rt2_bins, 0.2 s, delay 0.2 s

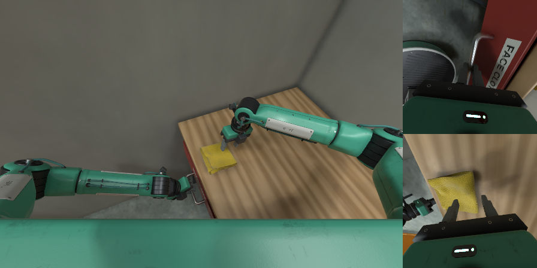R 521 -119 869, -7 16 -98, 39 -90 -18, 55. L 387 45 699, 20 -52 -83, 32 -77 55, 12. Base. Head 0 54. Camera 128 -1 1511, 58 0 -82, 0 -100 0

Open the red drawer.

0 128 128 128 128 128 128 127 122 143 128 128 128 128 255 128 128 128 128 128
